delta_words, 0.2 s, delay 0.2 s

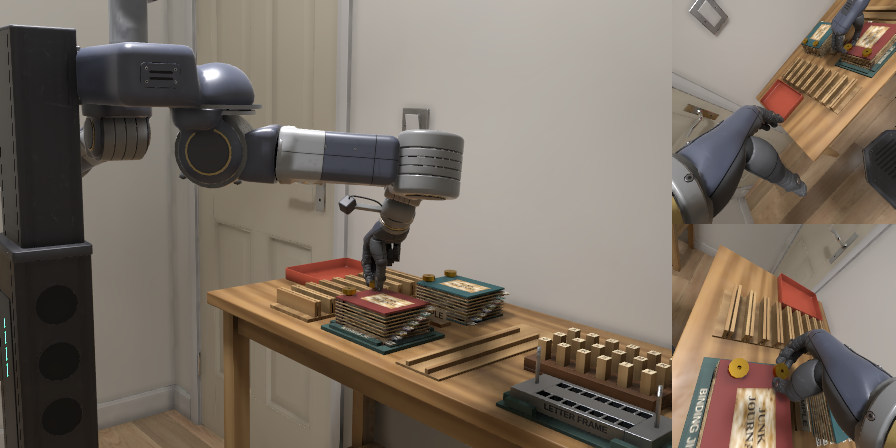R 86 366 1410, 0 100 0, -25 0 97, 19, tips 15 30 124, 23 63 125, 6 64 125, -10 41 57, -22 41 52. L -266 184 1585, -10 99 -7, -92 -12 -37, 96, tips 15 12 123, 21 -106 124, 4 -106 125, -13 -107 122, -28 -104 102. Base. Camera 443, 0 18 98, 100 -2 0

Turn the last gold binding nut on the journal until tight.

R right 0 cw 26 close 15t501513497i499494498m500492497r500501499l500500499 L away 1 B500500500
